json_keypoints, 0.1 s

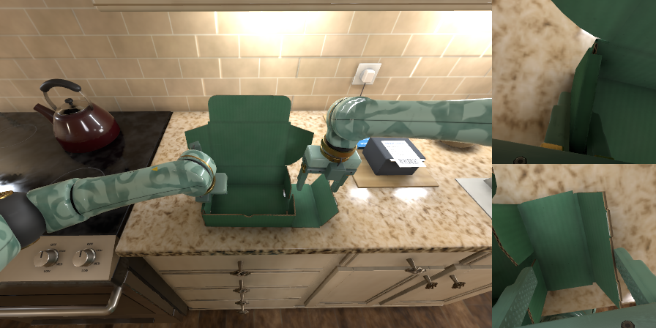R 468 -185 83, 1 6 -100, 0 -100 -6, 82. L 500 103 23, 48 0 -88, -1 -100 0, 9. Base. Head 0 46. Camera 129 0 512, 70 0 -72, 0 -100 0
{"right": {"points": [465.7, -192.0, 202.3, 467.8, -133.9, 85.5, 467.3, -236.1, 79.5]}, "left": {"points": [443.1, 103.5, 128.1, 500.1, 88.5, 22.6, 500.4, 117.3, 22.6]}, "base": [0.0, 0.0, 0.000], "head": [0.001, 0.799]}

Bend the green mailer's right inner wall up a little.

{"right": {"points": [466.5, -217.2, 194.5, 467.8, -161.2, 79.1, 467.3, -251.5, 70.9]}, "left": {"points": [441.3, 102.2, 123.2, 500.5, 88.7, 19.0, 500.8, 112.9, 18.9]}, "base": [-0.1, 0.0, 0.000]}
